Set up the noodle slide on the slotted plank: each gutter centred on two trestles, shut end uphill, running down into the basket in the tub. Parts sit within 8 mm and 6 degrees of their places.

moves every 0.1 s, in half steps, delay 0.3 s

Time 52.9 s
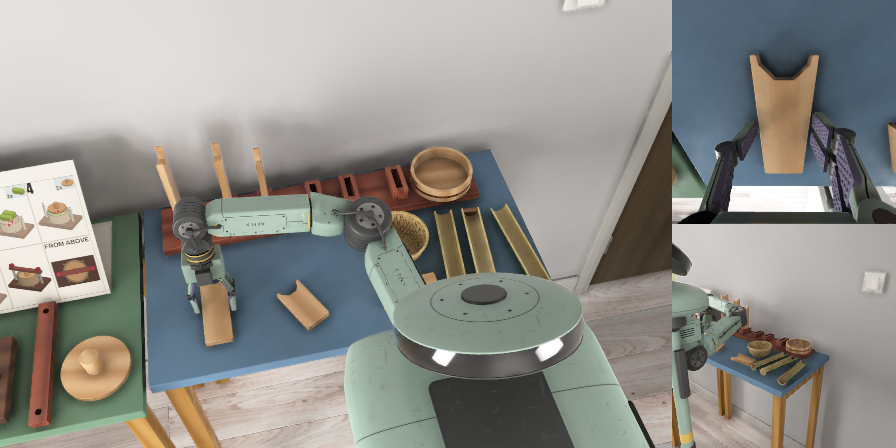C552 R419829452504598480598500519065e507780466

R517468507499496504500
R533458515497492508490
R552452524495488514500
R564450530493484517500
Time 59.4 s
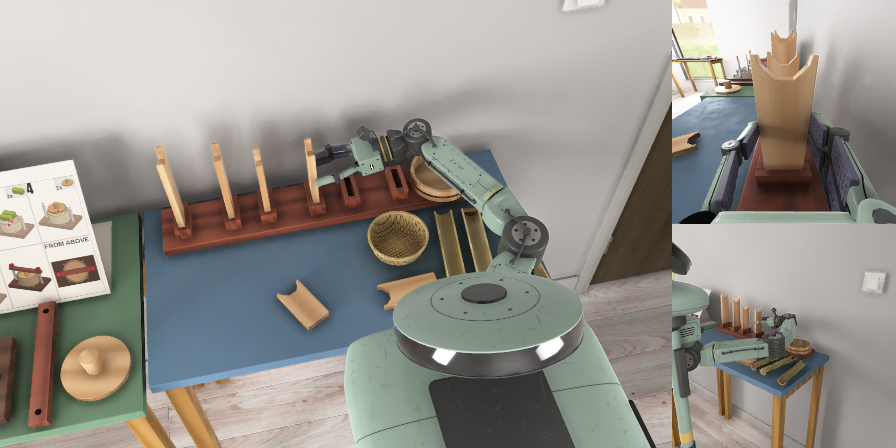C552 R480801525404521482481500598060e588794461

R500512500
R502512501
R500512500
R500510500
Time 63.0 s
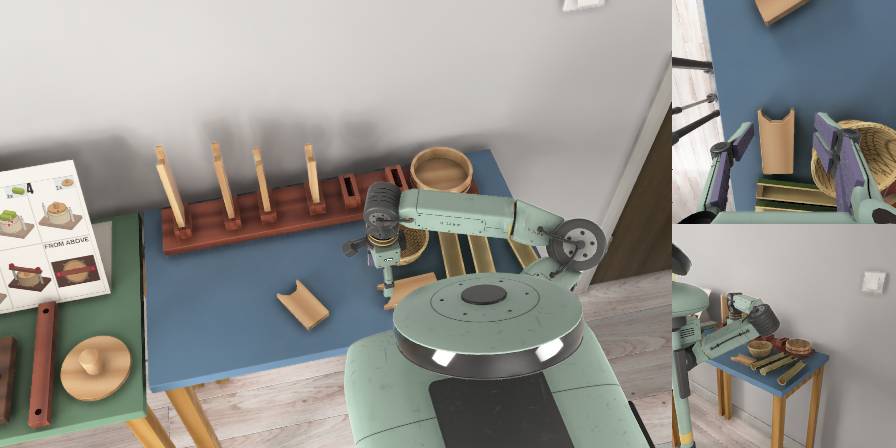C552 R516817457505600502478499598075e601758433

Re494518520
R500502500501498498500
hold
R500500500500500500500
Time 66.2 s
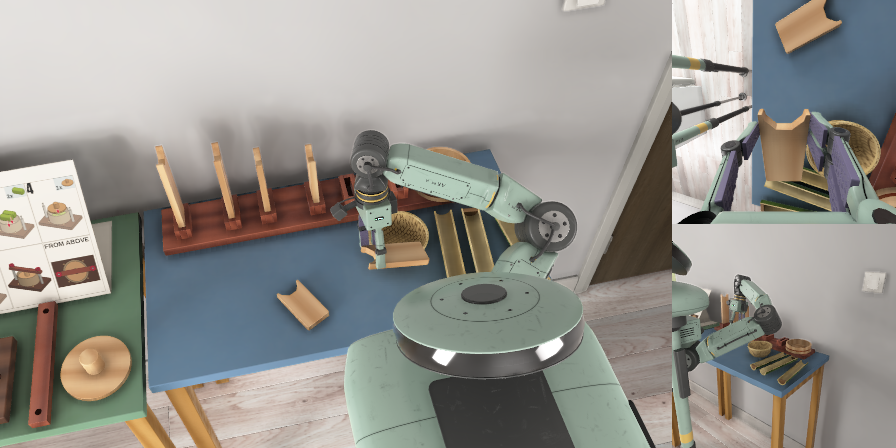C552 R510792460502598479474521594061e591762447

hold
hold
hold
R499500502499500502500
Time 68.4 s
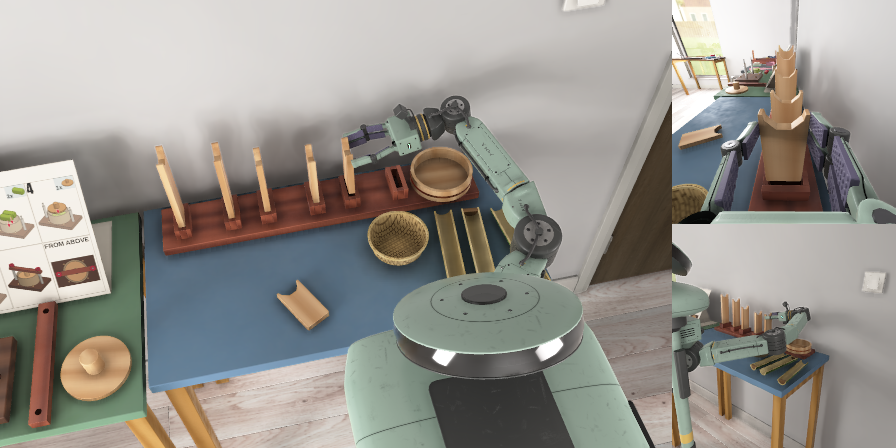C552 R502789529404522482481500598061e593788456

R500500500
R500506500
R499510502
R499512502
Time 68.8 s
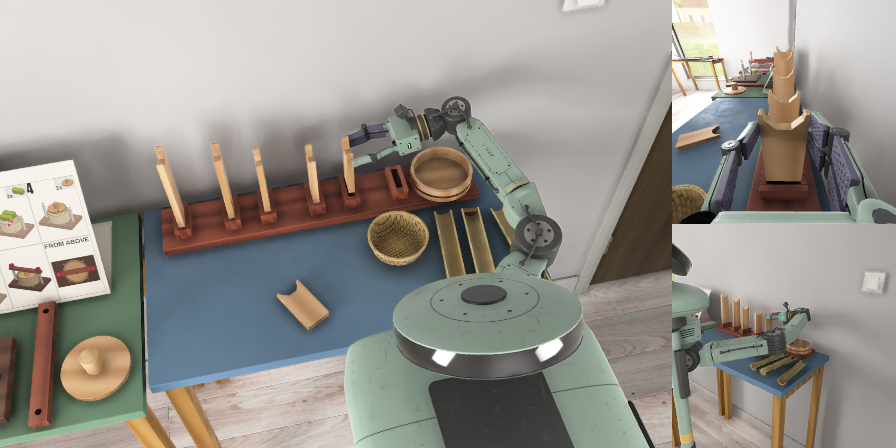C552 R502789529404522482482500598061e593788456

R500512500
R500514500
R500512500
R500512500
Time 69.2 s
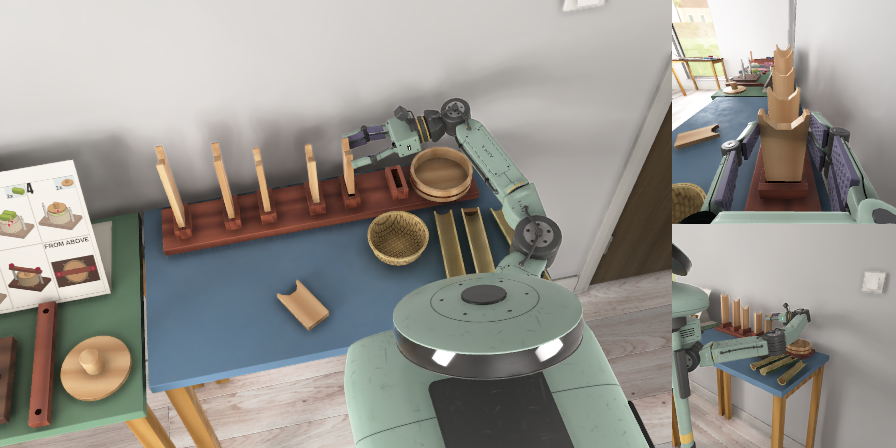C552 R502791529404522482482500598061e593789456

R500512500
R500512500
R500512500
R500512500
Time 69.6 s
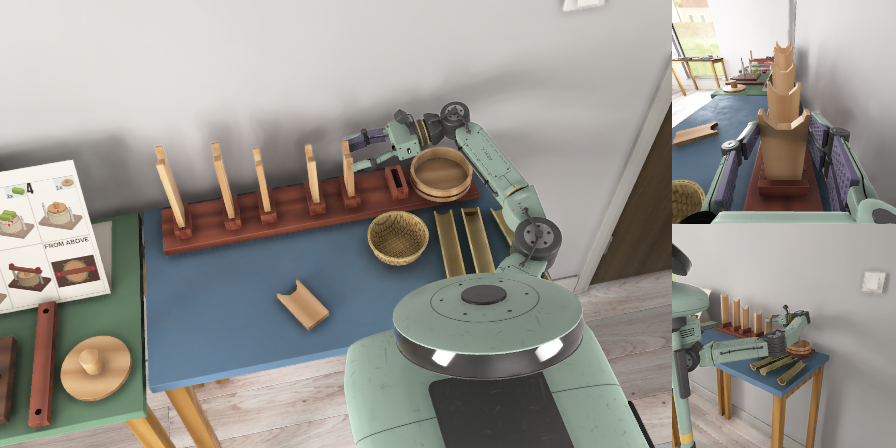C552 R502794529404522482482500598061e593790456

R500512500
R500512500
R500512500
R500510500
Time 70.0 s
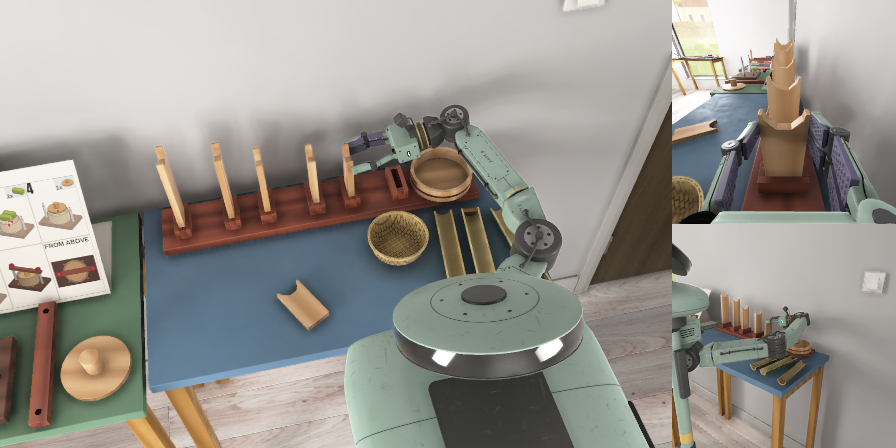C552 R502796529404522482482500598061e594792456

R500510500
R500512500
R500510500
hold
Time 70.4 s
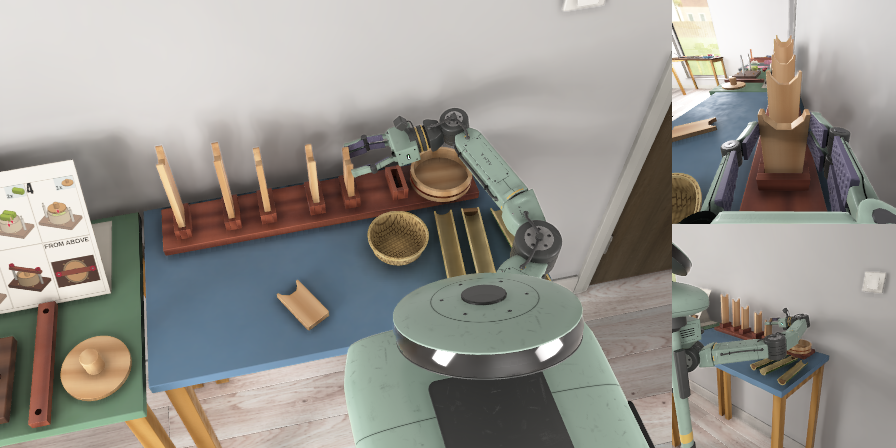C552 R502799529404522482482500598061e594793456

hold
hold
Re502520501
Re498544506
Re497560508
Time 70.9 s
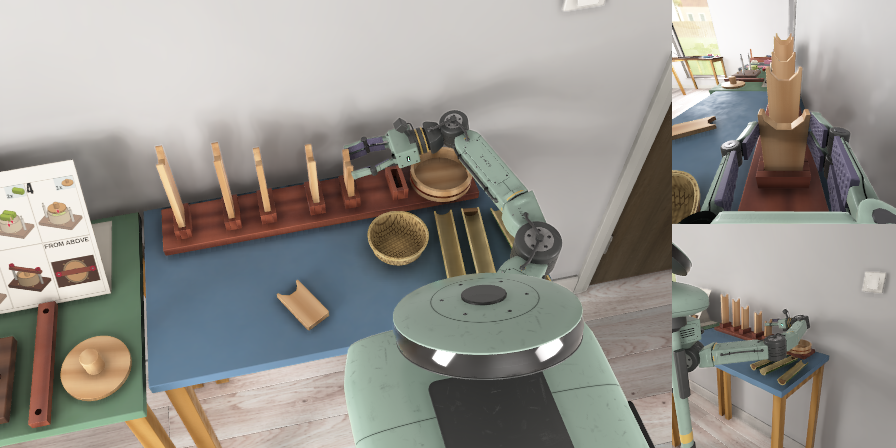C552 R502800529404522482482500598061e594794456

hold
hold
hold
hold
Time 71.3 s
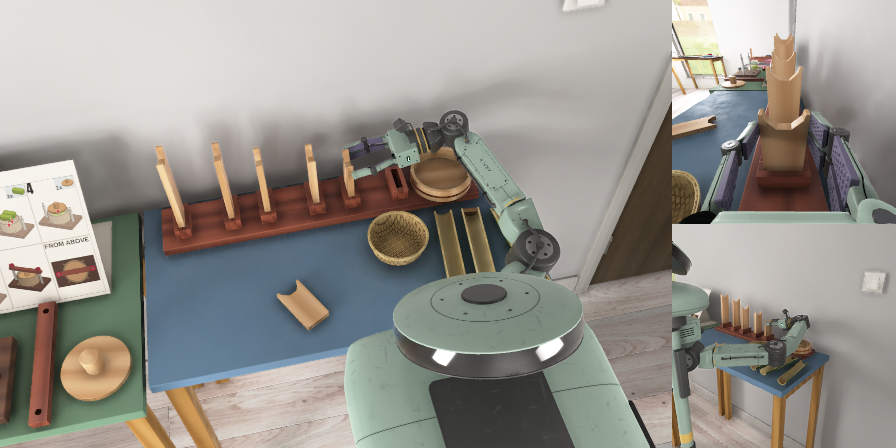C552 R502800529404522482482500598061e594801457

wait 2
R500500500502500501514
hold
R500500500500500500500
R500500500
hold
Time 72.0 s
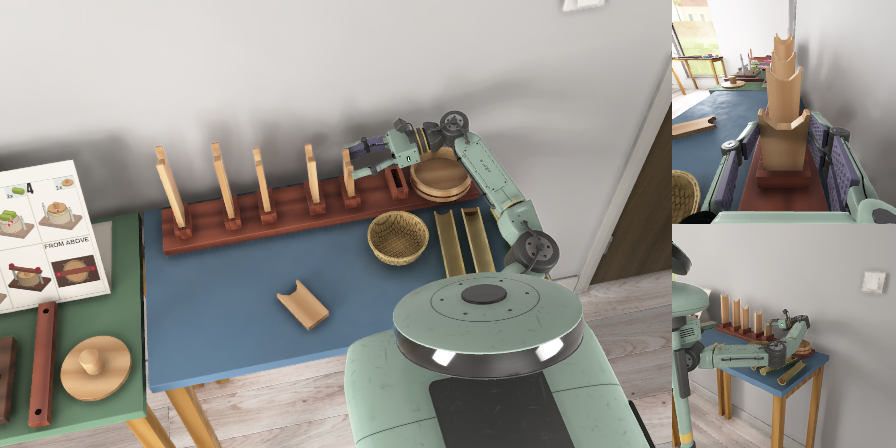C552 R502800529404522482482500598061e593803457

hold
hold
hold
R504500501
R512498501
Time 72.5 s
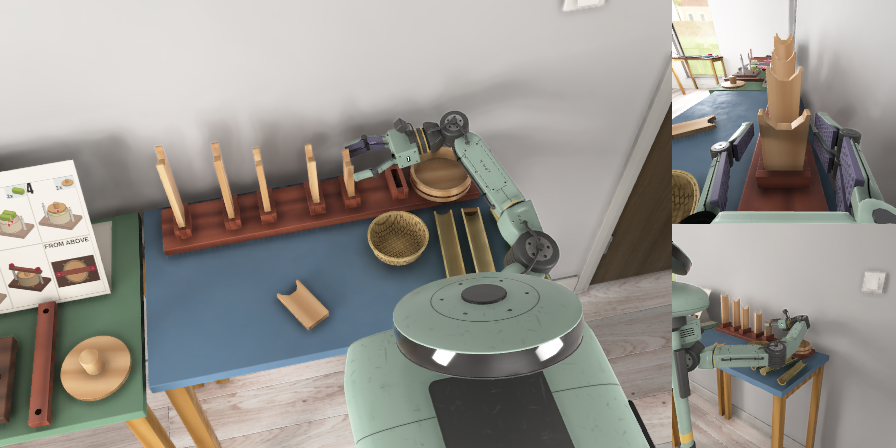C552 R502800529404522482482500598075e593803457

R522494496498502496500
R536490483495506489500
R547488464494512481500
R547486445490516472500
R536492430487520462500
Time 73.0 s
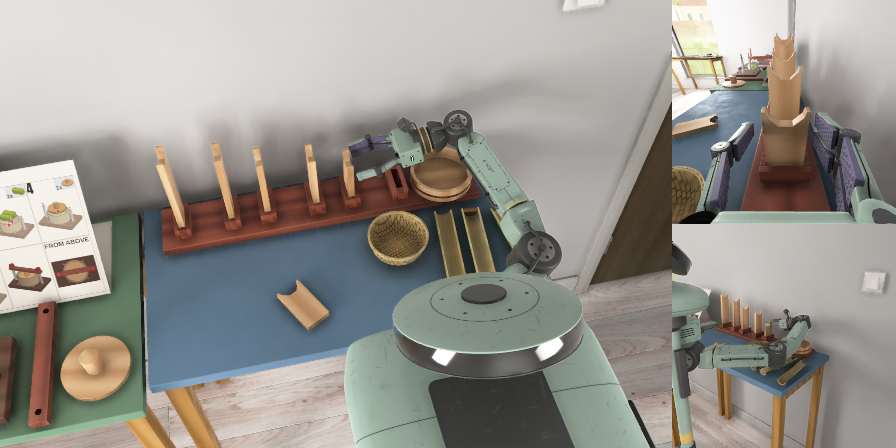C552 R505800529404523483483501599075e594802457

R513502417485522458500e541544458
R491512407483524454500
R479518410482526456500
R465520403483524454500e499526504
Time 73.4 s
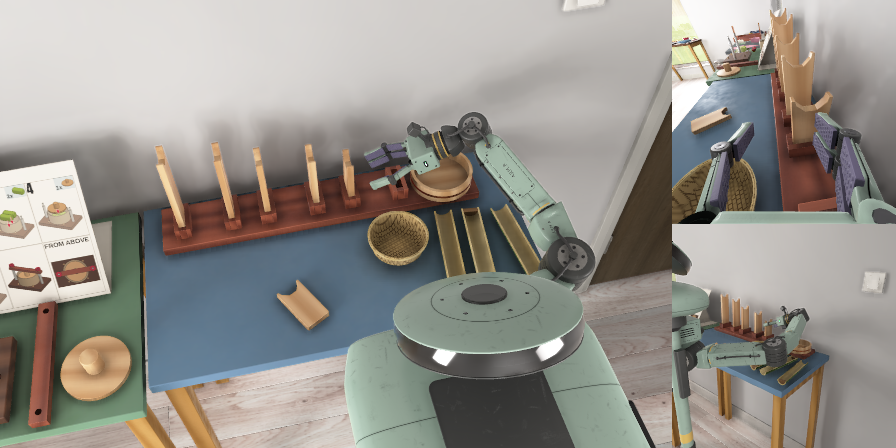C552 R514798517410543492497510599075e607792444

R455524403483524457500e482532526
R447530418483526457500
R439526416482524456500
R431524416482522456500e451396532
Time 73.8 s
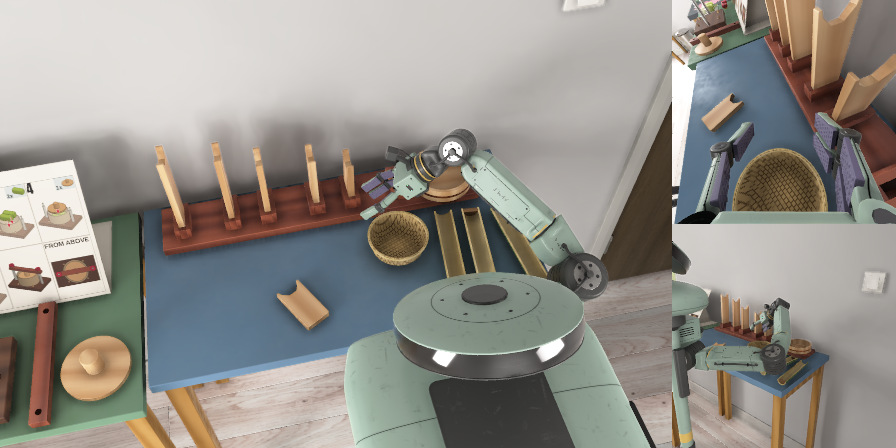C552 R508801496427569500519519596075e612796439

R428530424482524456500e429400543
R428530428482524456500e411402548
R426528425482524456500e389426562
R425528429482524456500e373466578
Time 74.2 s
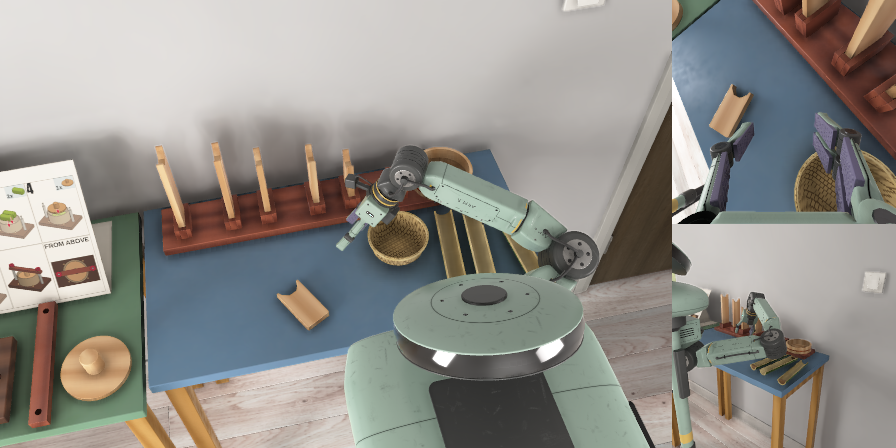C552 R496807480453588502542521589075e605783443

R426532442483524457500e360498583
R429532451484524460500e358492565
R431532460486522461500e360486544
R444530471487520467500e380502534
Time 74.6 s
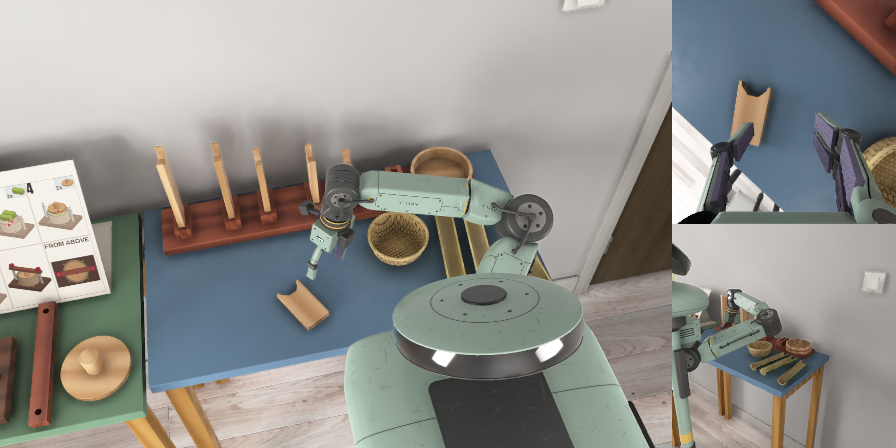C552 R481813465483598496562514577075e583769456

R458524483490514476500e409520527
R475514490493508485500e447514514
R487506494497504493500e474508506
R495502497e489502502
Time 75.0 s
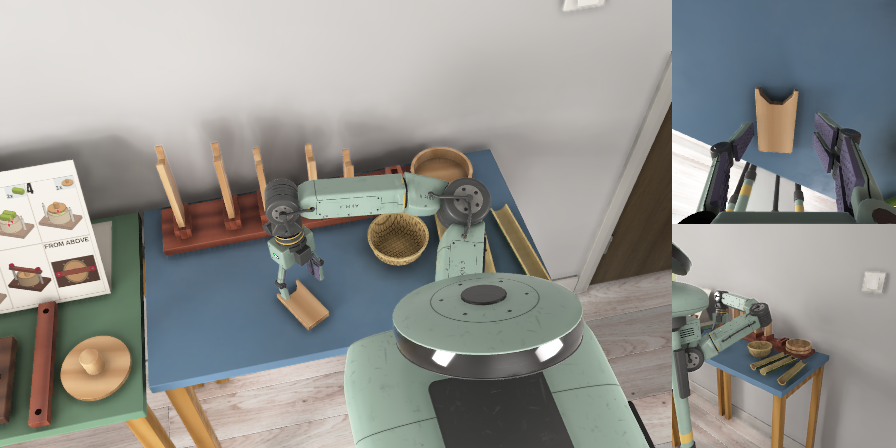C552 R468820457509599486575503566075e555768467

hold
hold
hold
R500508500
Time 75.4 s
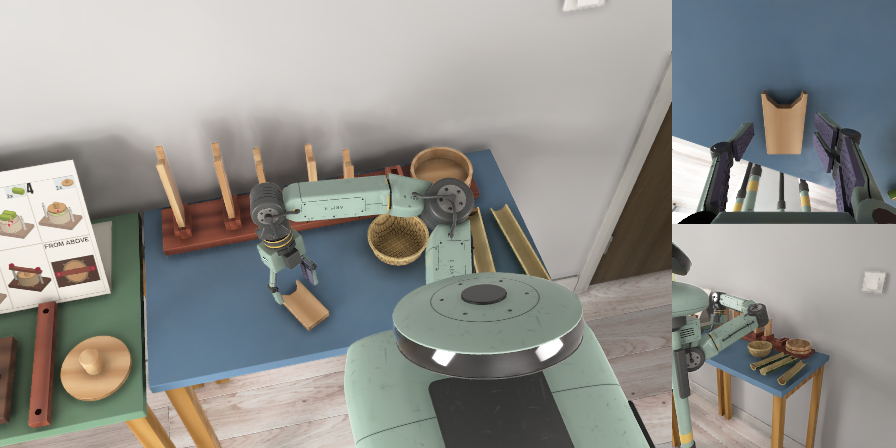C552 R465821456513598484577500563075e547770469

R500516500
R500526500498500499500
R500530500
R500528500
R500520500500500500479
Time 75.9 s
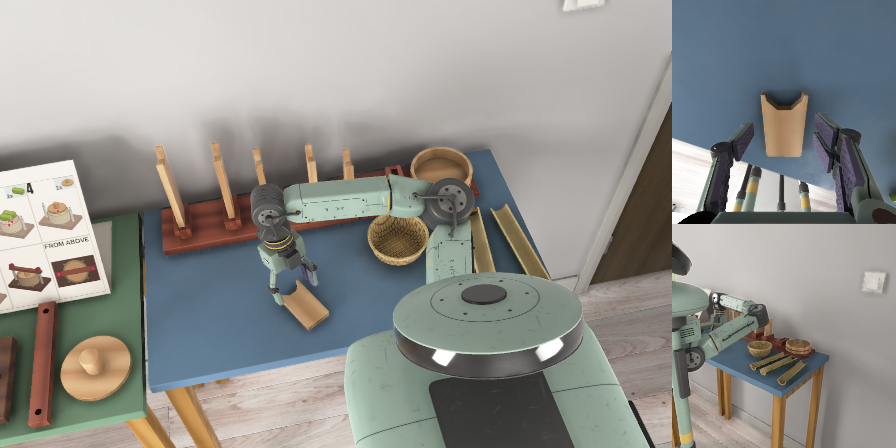C552 R465823456513598484577500564075e547770469

R500512500
hold
hold
hold
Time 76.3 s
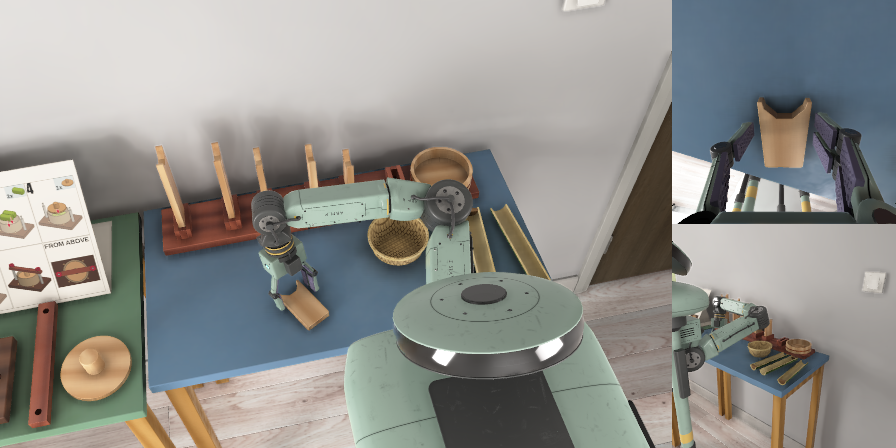C552 R465828456513598484577500564074e547773470

R502494501
R503484502
R513472506499500502490
R526464511497498505500
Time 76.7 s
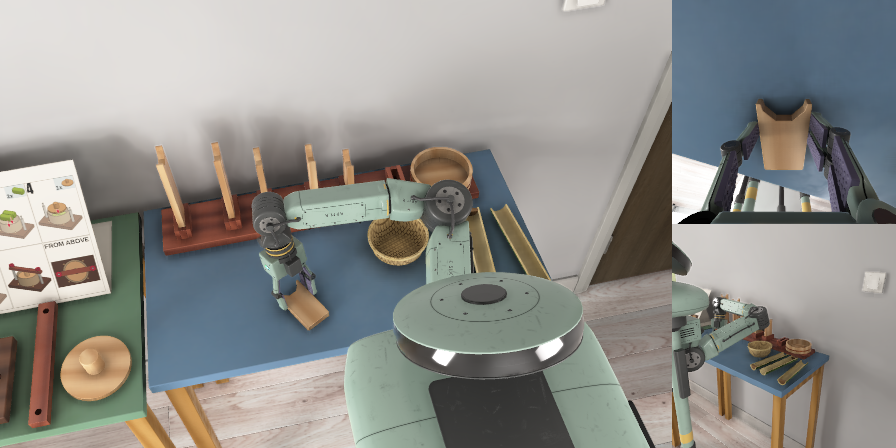C552 R465829456513598484577500564061e547773470

R546460517494496505500
R562460523491494506500
R573458528487492508500
R576458531487492508500
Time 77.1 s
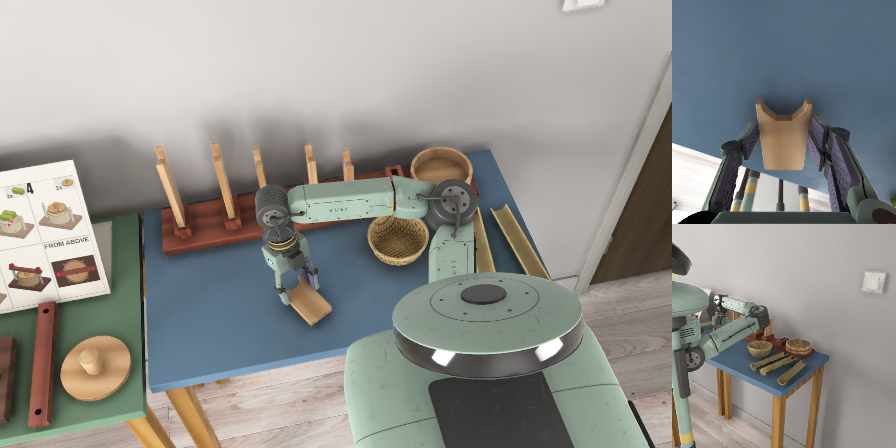C552 R468824458512598483577502564061e551772469

R579460530487492508500
R581458531487492508500e570500473
R581460531488492506500e563484465
R579458530488492506500e556488468
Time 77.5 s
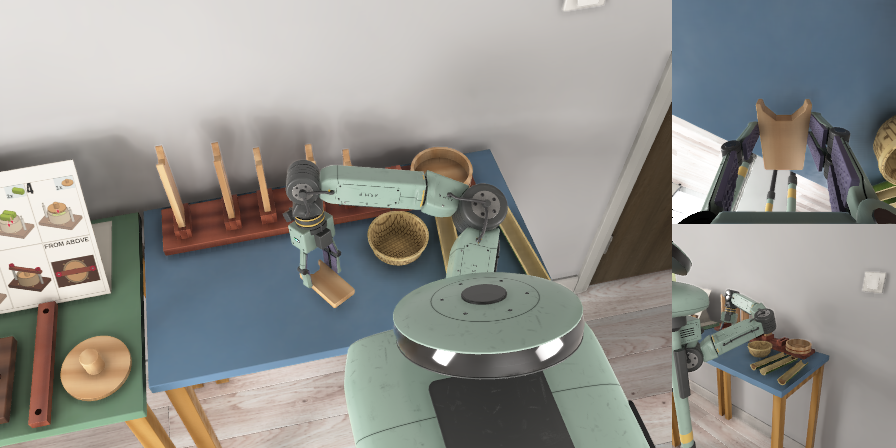C552 R482815463507597476573511567060e565773466

R581458531487492508500e553486466
R579460530487492508500e545482466
R577462529488492506500e536488472
R567466527491492506500e526488477
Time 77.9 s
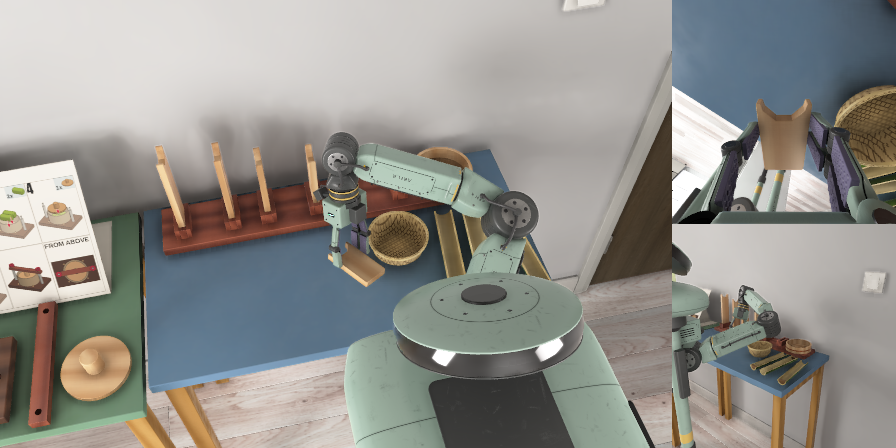C552 R499807470503595468568522570060e579772460

R550474520492494504500e518482478
R531484512496496502500e508476481
R515492506e504480488
R508496503e499488494
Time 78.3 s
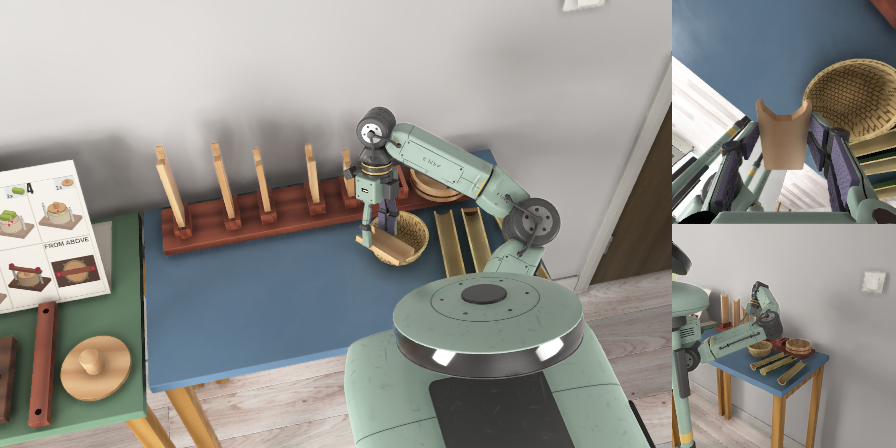C552 R514799476499592460563532571060e587770454

R503500502498500499500e498496499
hold
hold
hold
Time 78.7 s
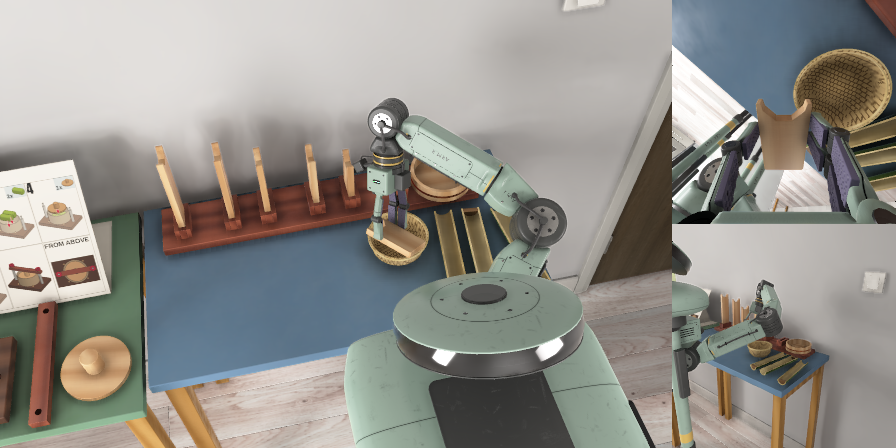C552 R519796478499591459561533572060e589766451

hold
R498500503503498502500
R496500509505494506500e501492496
R495500518509488511500e501488491
R492500526512484518500e504486488
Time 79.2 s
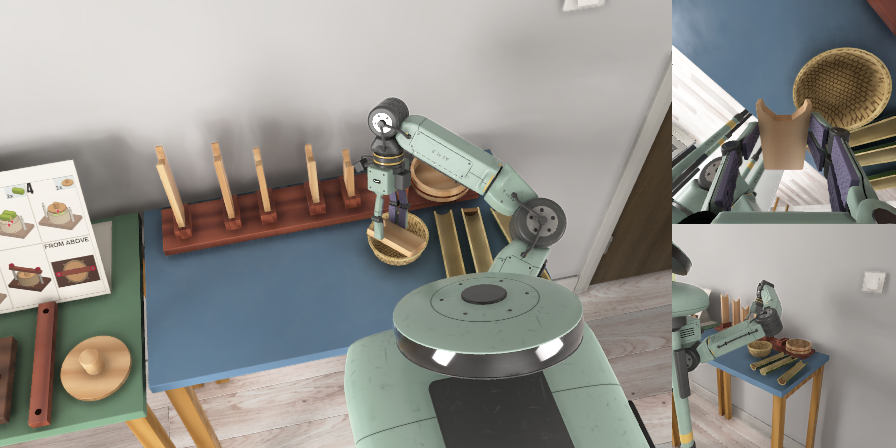C552 R519796478499591458561534571060e589766451

R492500533516480523500e510488485
R493498539518478530500e515488481
R493498546521474536500e522494479
R495498550522470542500e526506479
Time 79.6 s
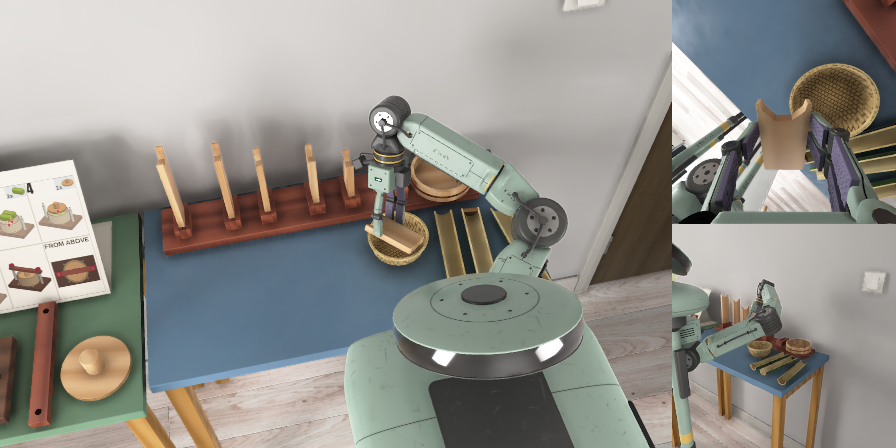C552 R517797481495593463553534578060e589764450

R496498555524468550500e531518483
R501498559522468556500e536532486
R505496559518470561500e533540494
R508496562515470563500e525548503
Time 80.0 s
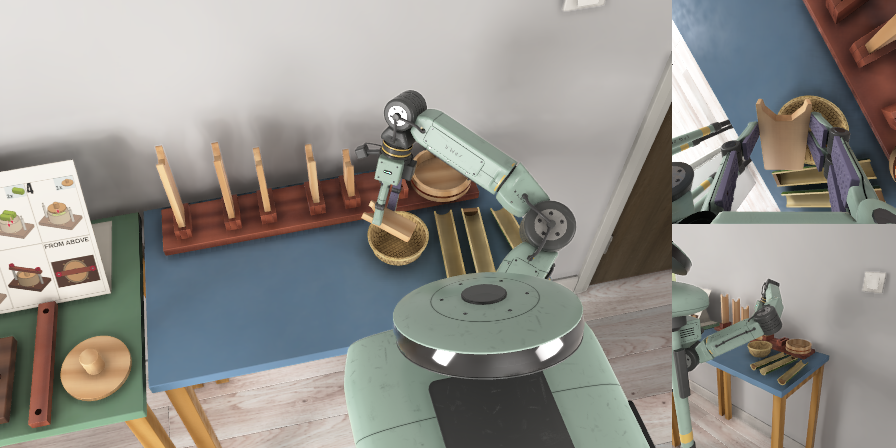C552 R516796490477594474529532590060e592763446

R514498568512472567500e516562516
R519500574511478568500e507566522
R525502576509486564500e497564529
R531502575508492559500e488558531
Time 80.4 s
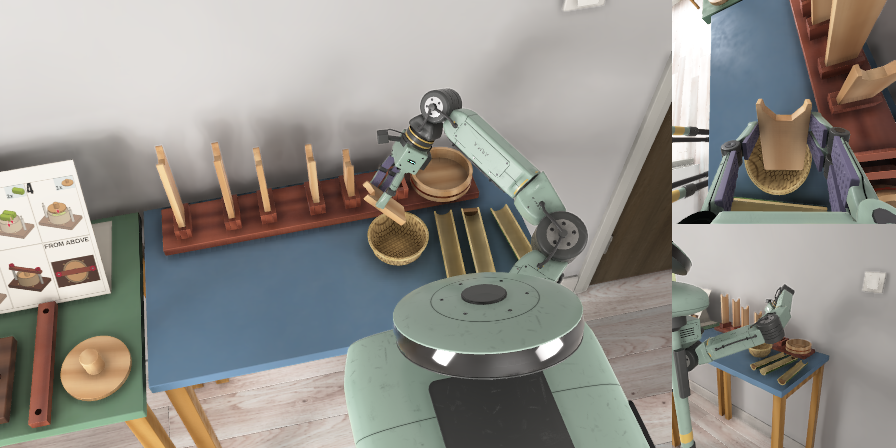C552 R517795503445580476495525597060e599771445

R534504570505498549500e482548529
R536506564503504541500e484538520
R535508558503508534500e484532520
R532508549503510527500e488524514
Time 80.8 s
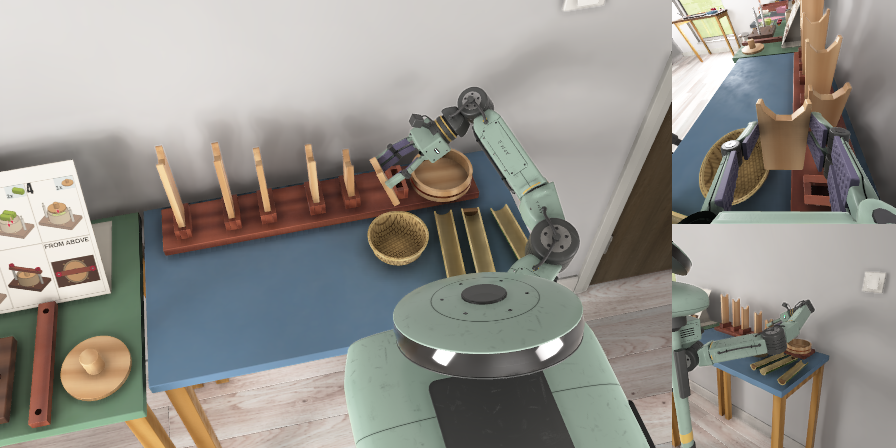C552 R522795518418549472474511596060e598784451

R529506539502510518500e490518510
R523504530503510514500e497514505
R514504519
R507502507501504503500
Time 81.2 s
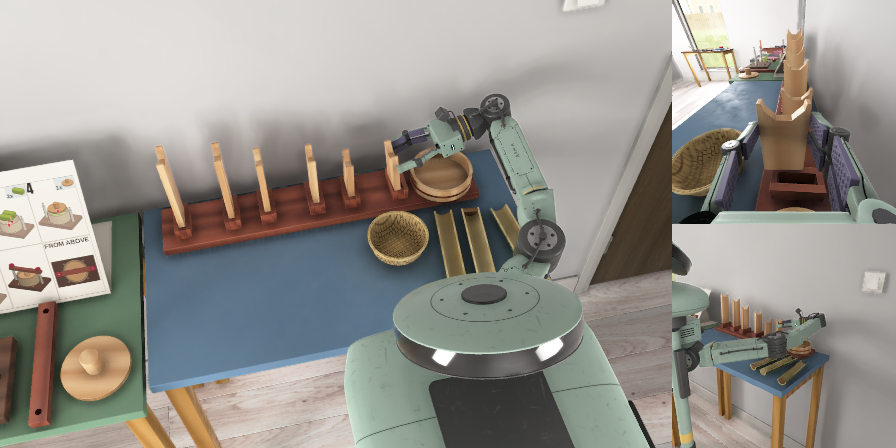C552 R529797531407527477476503597060e595791455

hold
hold
hold
hold
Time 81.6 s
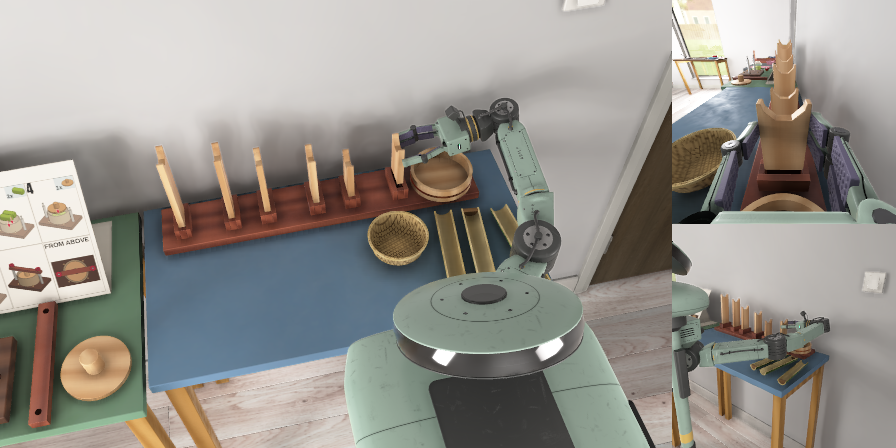C552 R532798535404521481481500598060e594793456

R497504501
R497508501
R497512501
R500512500
R500512500
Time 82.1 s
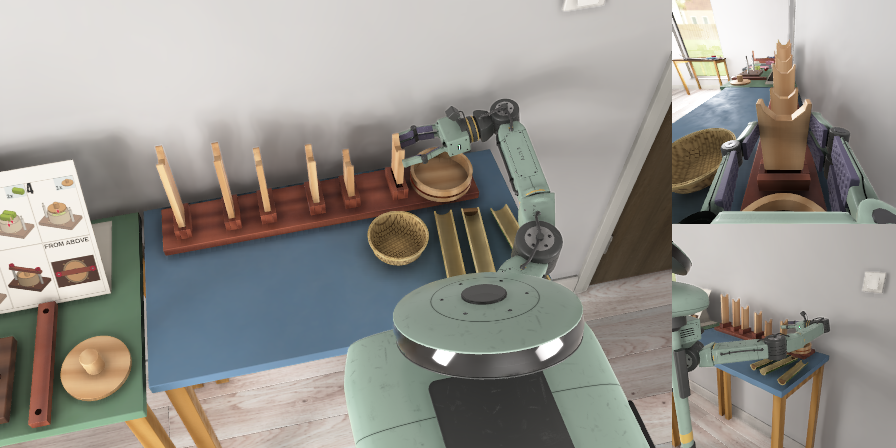C552 R532798535404521482482500598060e594793456

R500512500
R500512500
R500512500
R500512500
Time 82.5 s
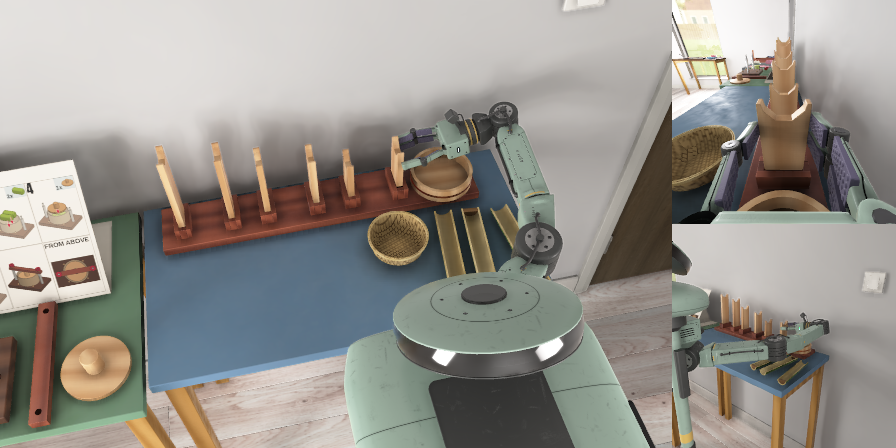C552 R532801535404521482482500598060e594795456

R500512500
R500512500
R500512500
R500512500
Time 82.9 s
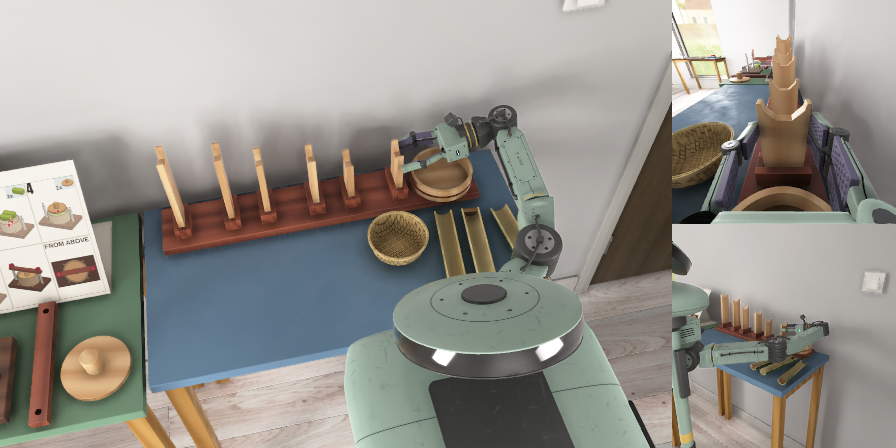C552 R532803535404521482481500598060e595796456

R500512500
R500512500
R500512500
R502512501
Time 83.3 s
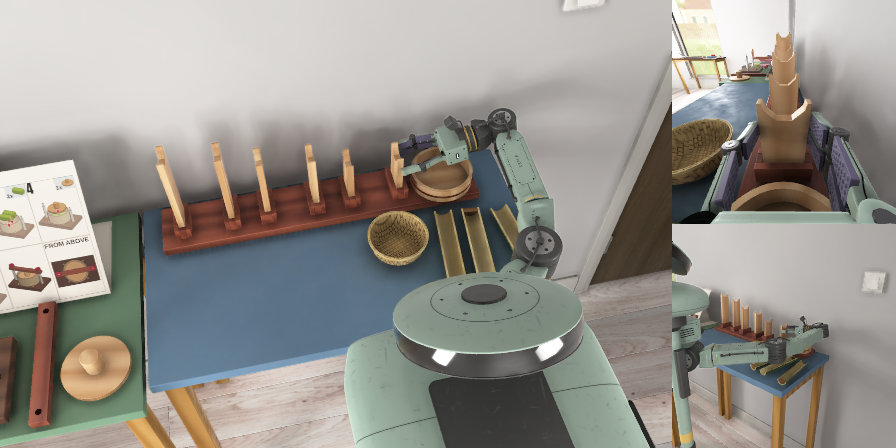C552 R532806535404521482481500598060e595797456

R500510500
R500506500
hold
hold
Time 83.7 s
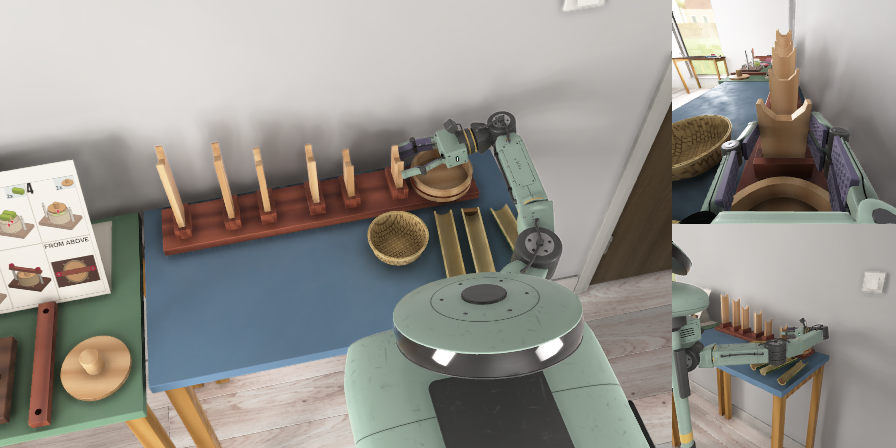C552 R532808535404521482481500598060e595799456

R500502500
Re501516503
Re497532505
Re494542505
Re491550506
Re488566506
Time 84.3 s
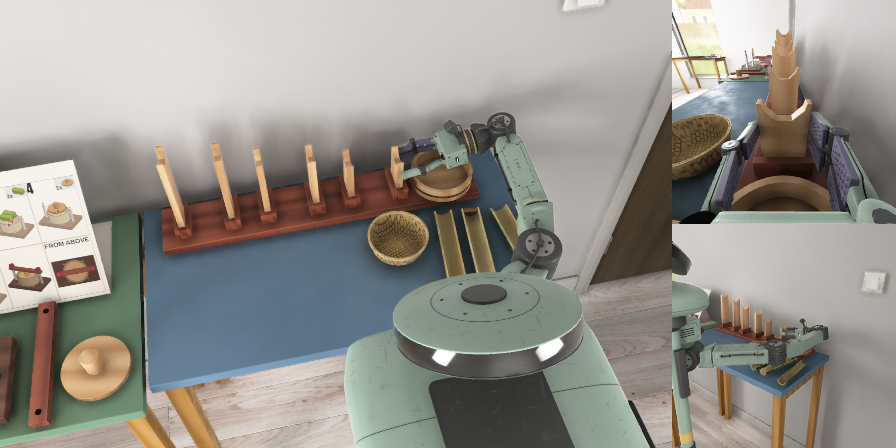C552 R532808535404521482482500598060e595800456

Re485560507
R500502500500500500514e485540507
R500502500e491520506
Re495510504
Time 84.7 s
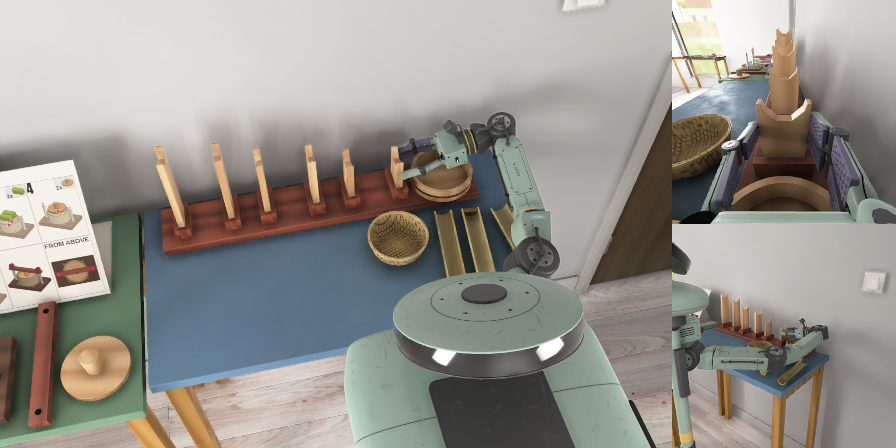C552 R532808535404521482481500598060e594809457

hold
hold
hold
hold
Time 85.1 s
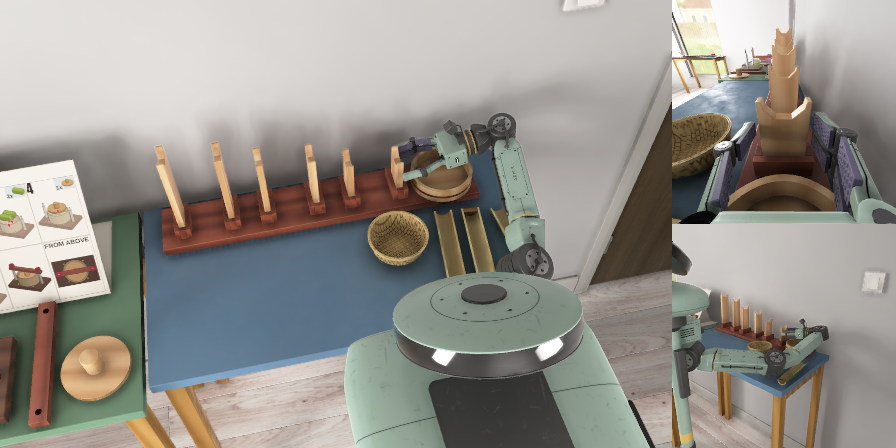C552 R532809535404521482481500598074e592814458

R507498500
R516496501498500499500
R522494493493508493500
R521494483486518485500
R519494465478528475500
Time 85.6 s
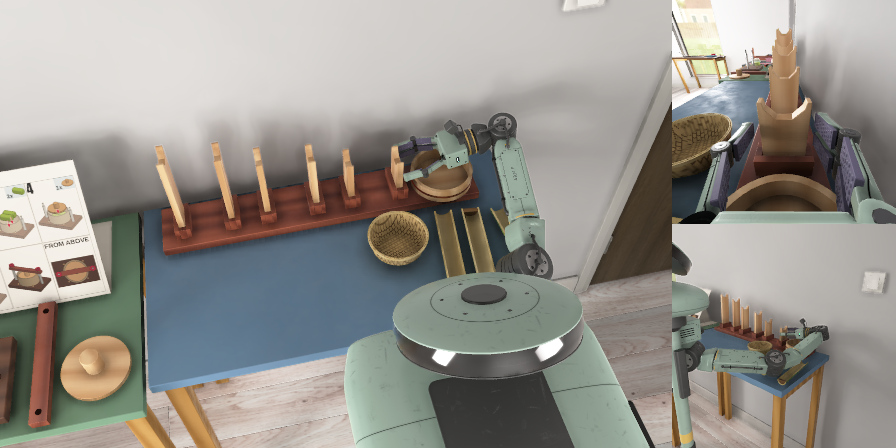C552 R533809535404521482481500598075e592814458

R515494454470536470500
R511494445466542465500
R509494441465544463500
R507492437461546461500
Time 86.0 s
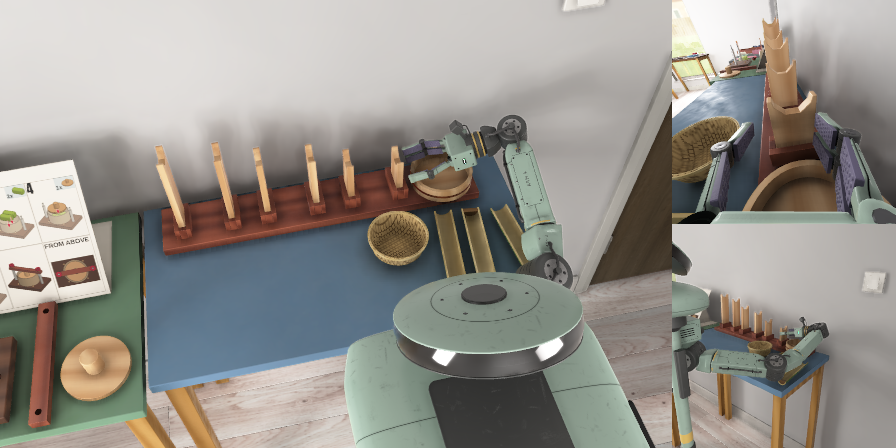C552 R537807530406532493497514599075e600813451

R507494437460546463500
R506496439460544463500
R508498440461544461460
R508498440461544461460
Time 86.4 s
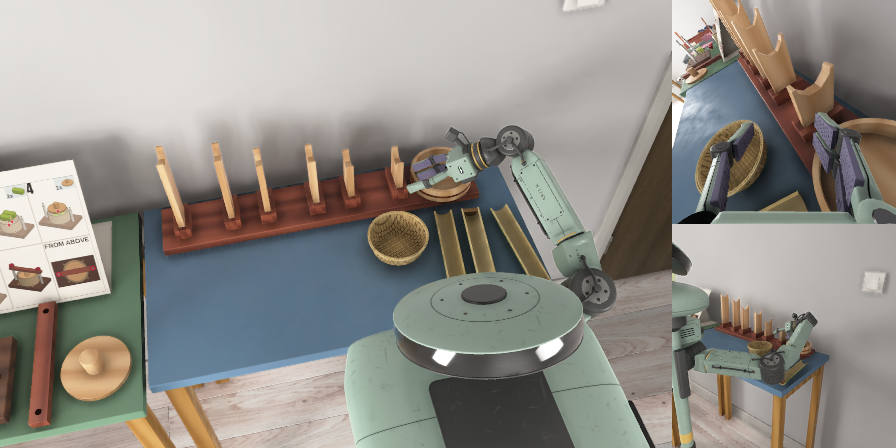C552 R539806520416554508530532590075e616802433

R508506442460544463460e483394464
R507512447462544464461e479426485
R506518449460544463500e481458506
R506520453463546465500e485486521
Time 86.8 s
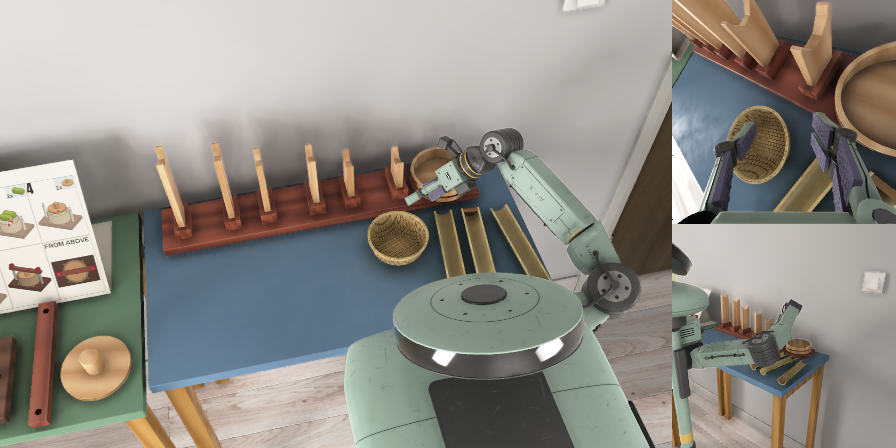C552 R540806507438577514566540564070e619779420

R506520456467546470500e489502526
R505516465474538477500e493512524
R503510475481528485500e495514521
R501506488490518493500e498510513
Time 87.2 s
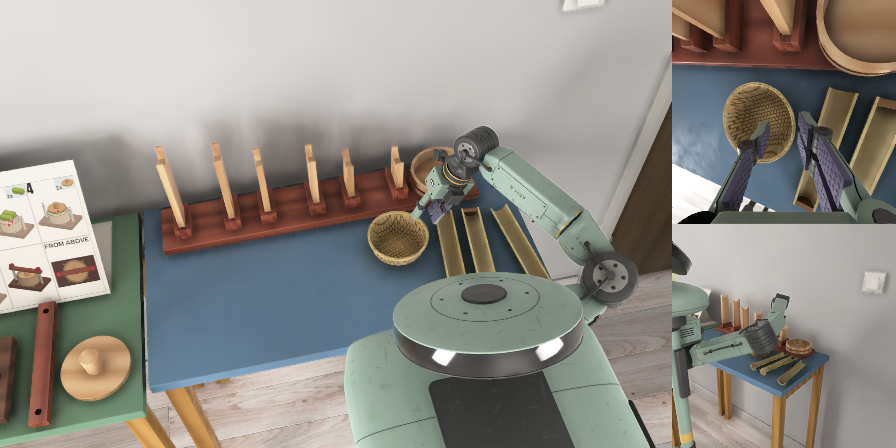C552 R542810495468594506593530523032e615768420

R499502494494508498500
R499500497498502499500
hold
hold
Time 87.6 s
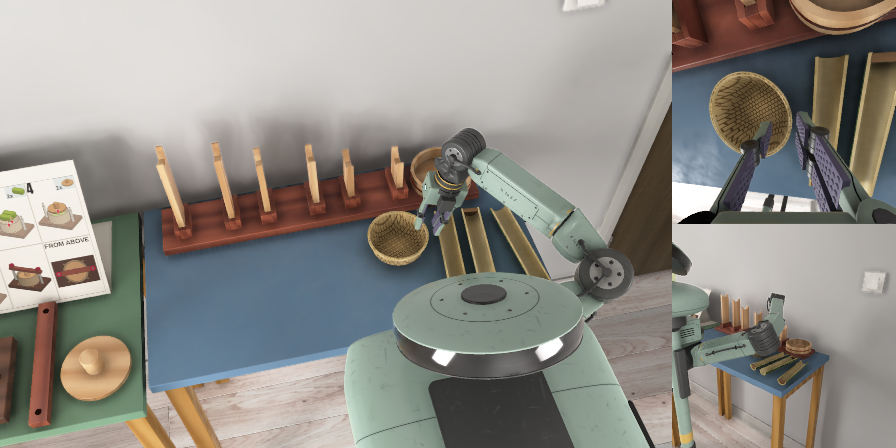C552 R542812490477597500597523502031e615771423

R503508499
R503518499499500502500
R503528499
R501532498
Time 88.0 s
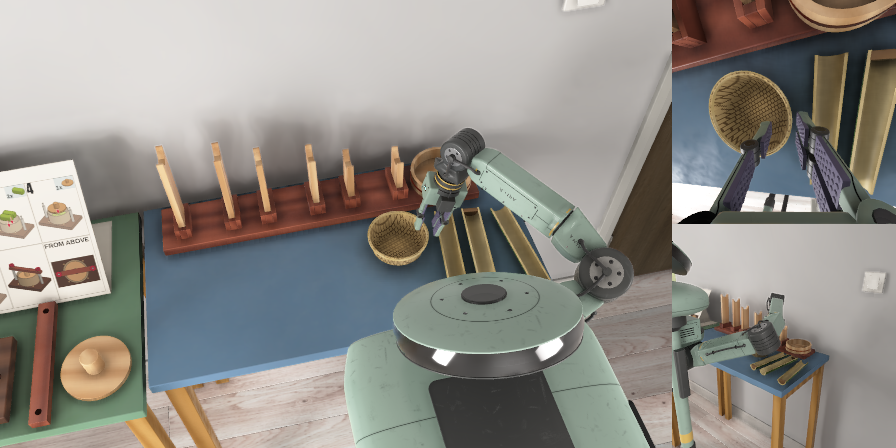C552 R542812490477597500597523502031e614770423

R498530499500502500500
R496524499500502500469
R497514501
R498506499
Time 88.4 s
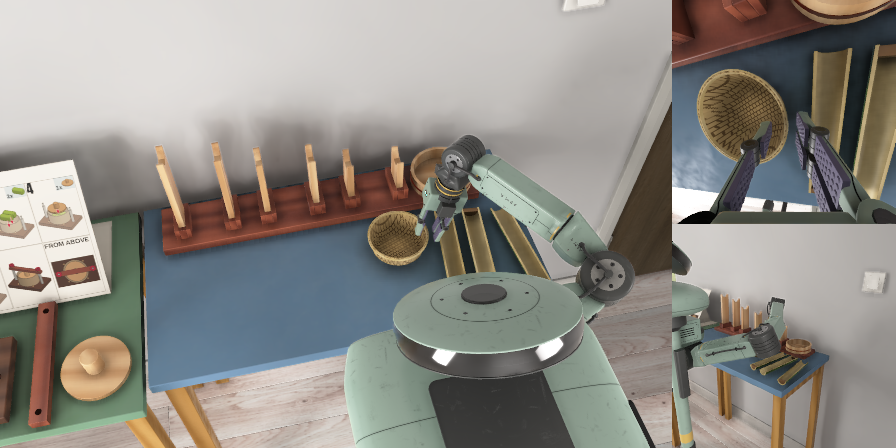C552 R543817490477597499597523502031e616773423

hold
hold
R499490502
R501480503
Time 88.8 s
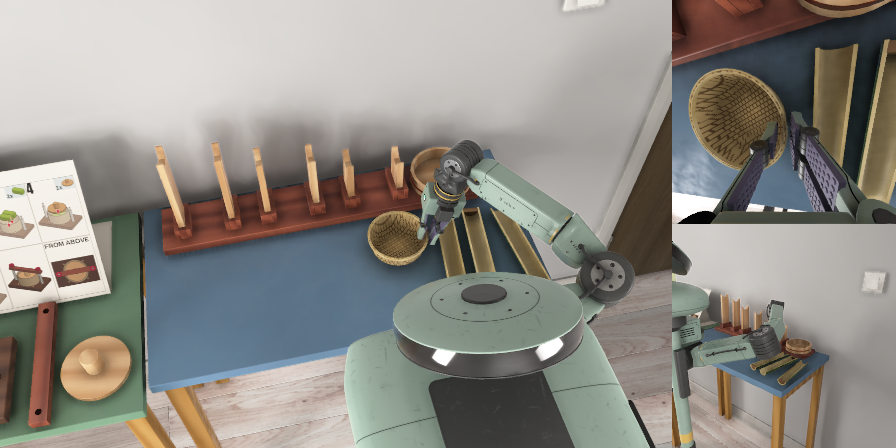C552 R542820490477597500597523501011e616774423

R507466507
R516458516
R531452533
R545454551
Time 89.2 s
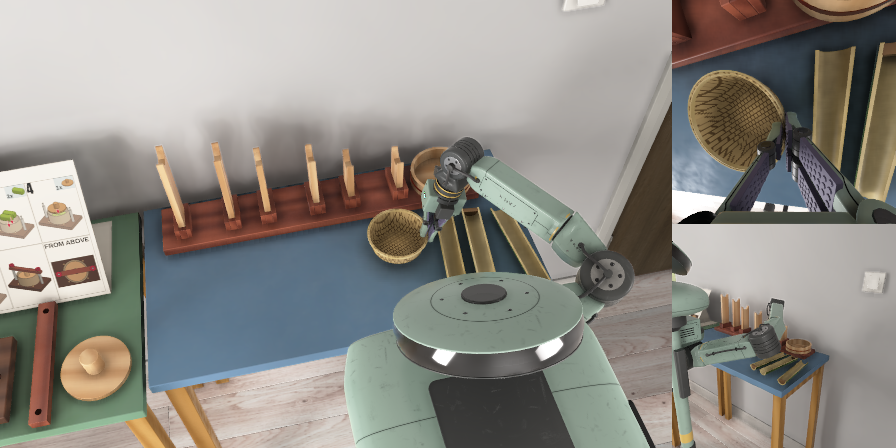C552 R542818490477597500597523501002e616773423

R558460564
R565464571
R569464577
R569466579
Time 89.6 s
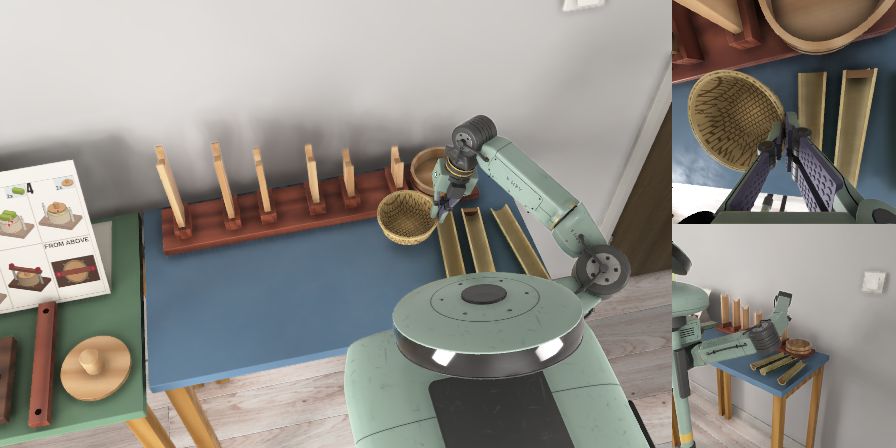C552 R550808498476597499597524501002e614770425

R561470584
R549478585
R533492586
R521504585
